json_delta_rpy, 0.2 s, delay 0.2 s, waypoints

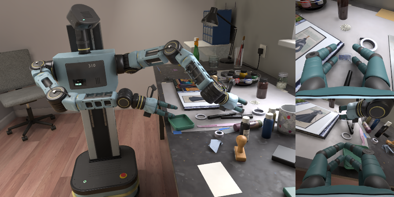R 417 389 38, 11 93 -36, 96 0 29, 0, tips 19 -8 130, 19 7 130, -19 8 131, -19 -8 130. L 419 692 28, -39 76 -52, 89 46 0, 36, tips 19 26 131, 19 -26 131, -19 -26 131, -19 27 131. Camera 1258 179 457, -92 11 -38, 15 99 -7

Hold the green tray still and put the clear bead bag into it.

{"right": {"position": {"x": -0.2, "y": -0.5, "z": 0.1}, "rotation": {"roll": -0.2, "pitch": 0.2, "yaw": 0.4}, "thumb": {"thumb_x": 0.0, "thumb_y": 0.5, "thumb_z": -0.3}, "index": {"index_x": 0.0, "index_y": -0.7, "index_z": -0.4}, "middle": {"middle_x": 0.0, "middle_y": -2.5, "middle_z": -0.8}, "ring": {"ring_x": 0.0, "ring_y": 1.8, "ring_z": -0.6}}, "left": {"position": {"x": -1.5, "y": 3.2, "z": 0.2}, "rotation": {"roll": -7.3, "pitch": -3.5, "yaw": 0.2}, "grip": 0.19, "thumb": {"thumb_x": 0.0, "thumb_y": -8.1, "thumb_z": 0.0}, "index": {"index_x": 0.0, "index_y": 7.7, "index_z": 0.0}, "middle": {"middle_x": 0.0, "middle_y": 7.6, "middle_z": 0.0}, "ring": {"ring_x": 0.0, "ring_y": -7.7, "ring_z": 0.0}}}
